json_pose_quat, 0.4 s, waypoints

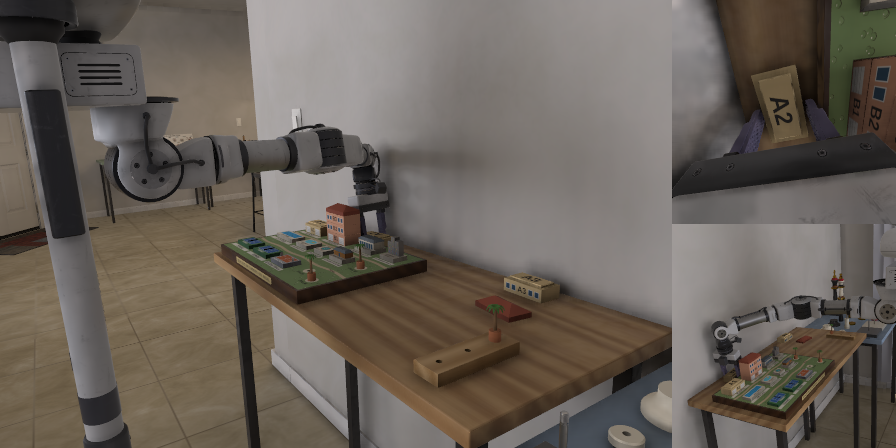R 864 253 842, 2 -17 -98, -99 -11 0, 58. Base. Camera 97 -851 1178, 49 84 -21, 86 -51 -5
{"arm": {"position": [0.864, 0.253, 0.842], "rotation": [0.059, 0.743, -0.664, 0.064], "gripper": 0.058}, "base": [0.000, 0.000, 0.000]}

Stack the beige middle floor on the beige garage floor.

{"arm": {"gripper": 0.040}}
